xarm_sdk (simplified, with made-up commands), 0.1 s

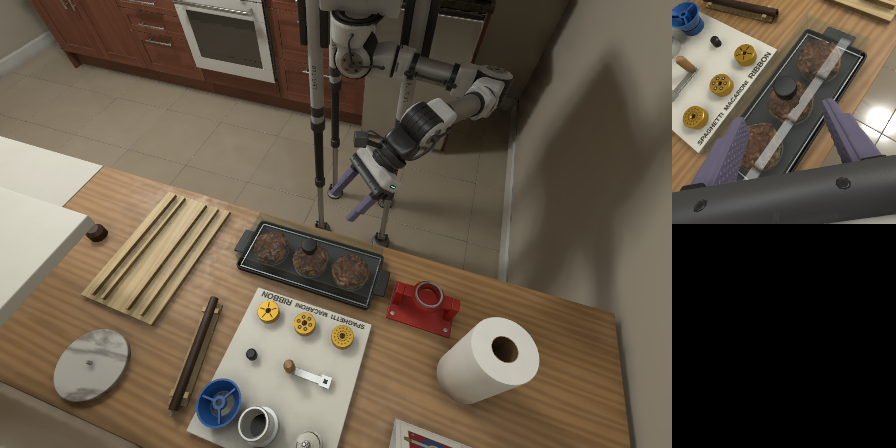R 688 68 205, 45 -56 -69, -78 -62 0, 68. Base. Camera 1132 154 786, -55 -13 -83, -23 97 0
arm.set_servo_cartesian([687.8, 67.6, 205.5, -179.9, -46.1, -51.5])
arm.set_gripper_position(527)
base.move(0.0, 0.0, 0.0)

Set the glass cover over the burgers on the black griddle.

finish()
